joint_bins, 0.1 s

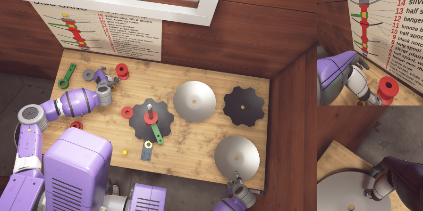R joints 1 33 46 91 50 -81 142, 273 -582 27, 77 1 -64, -64 -1 -77, 16, tips 15 31 124, 23 63 125, 6 60 124, -10 40 66. L joints 97 27 -93 85 20 -76 145, 661 113 134, 50 -28 -82, -50 -87 -1, 55, tips 15 1 125, 15 -95 125, 7 -43 74, -10 -41 66. Torso joints 393. Base. Camera 220 -202 1349, 25 4 -97, 17 -99 0

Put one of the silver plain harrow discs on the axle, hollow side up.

127 122 134 129 134 135 120 61 128 128 128 128 128 128 128 129 129 128 128 128 128 128 128 128 128 128 128 146 128 128 128 128 128 128 128 128 128 128 128 128 128 128 128 128
